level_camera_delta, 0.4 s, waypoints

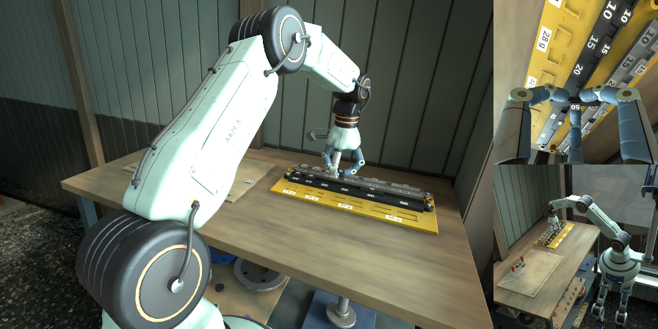R 268 352 738, -1 100 0, 53 1 85, 22, tips 0 -19 132, 15 7 132, -18 10 132. Base. Camera 414, 0 40 92, 100 0 0

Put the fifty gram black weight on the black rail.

R581500457500435500485t500501500i498500499m503498498
